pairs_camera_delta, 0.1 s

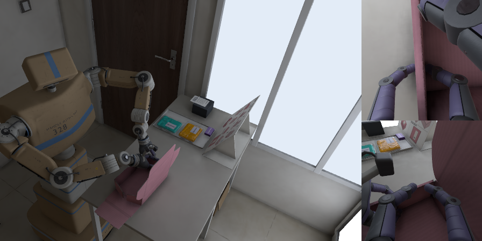R -117 218 1528, 68 15 71, 50 61 -61, 13, tips 0 -17 148, 0 13 148. L -168 247 1623, 18 89 43, -55 45 -70, 14, tips 0 13 143, 0 -17 146. Base. Camera 1297, 10 -74 -66

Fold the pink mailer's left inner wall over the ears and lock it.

R: position x=-2 y=+0 z=-6 rotation rx=+1.7 ry=+1.6 rz=-2.2 grip=-6 thumb thumb_x=+0 thumb_y=+5 thumb_z=-1 index index_x=+0 index_y=-1 index_z=+0 | L: position x=+0 y=+1 z=+0 rotation rx=+0.1 ry=+0.0 rz=+0.0 grip=-2 thumb thumb_x=+0 thumb_y=-1 thumb_z=+0 index index_x=+0 index_y=+2 index_z=+0
